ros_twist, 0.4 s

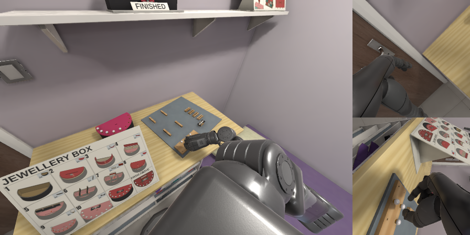R 253 -390 62, 66 -19 -72, 27 96 0, 10, tips 15 29 124, 15 64 126, 6 44 74, -10 40 66, -21 39 60. L 656 377 281, -1 0 -100, -89 45 1, 96, tips 15 13 123, 23 -104 125, 6 -106 126, -10 -40 66, -21 -39 59. Base. Head -47 43. Camera 58 -61 630, 48 -54 -70, -73 -68 2

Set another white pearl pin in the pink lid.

right_twist: {linear: {x: 0.003, y: -0.001, z: 0.009}, angular: {x: 0.20, y: 0.45, z: -0.53}}
right_gripper: {position: 0.009}
right_thumb: {thumb_x: 0.000, thumb_y: 0.000, thumb_z: 0.000}
right_index: {index_x: 0.000, index_y: 0.000, index_z: 0.000}
right_middle: {middle_x: 0.000, middle_y: 0.000, middle_z: 0.000}
right_ring: {ring_x: 0.000, ring_y: 0.000, ring_z: 0.000}
right_little: {little_x: 0.000, little_y: 0.000, little_z: 0.000}
left_twist: {linear: {x: 0.000, y: 0.000, z: 0.000}, angular: {x: 0.00, y: 0.00, z: 0.00}}
left_gripper: {position: 0.096}
left_thumb: {thumb_x: 0.000, thumb_y: 0.000, thumb_z: 0.000}
left_index: {index_x: 0.000, index_y: 0.000, index_z: 0.000}
left_middle: {middle_x: 0.000, middle_y: 0.000, middle_z: 0.000}
left_ring: {ring_x: 0.000, ring_y: 0.000, ring_z: 0.000}
left_little: {little_x: 0.000, little_y: 0.000, little_z: 0.000}
cmd_vel: {linear: {x: 0.000, y: 0.000}, angular: {z: 0.000}}
head: {pan: 0.00, tilt: 0.00}
